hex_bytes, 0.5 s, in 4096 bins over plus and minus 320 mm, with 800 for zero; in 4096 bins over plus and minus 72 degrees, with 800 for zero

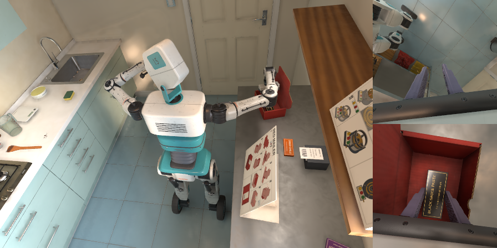R 387 1255 1235, 2 98 -21, -100 0 -8, 53. L -333 1052 1308, 16 98 7, -55 3 84, 40. Base. Camera 1279, -12 73 67, 99 17 0

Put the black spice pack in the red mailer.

7F98038197FC8048006F3800800800800800800B0A800800800
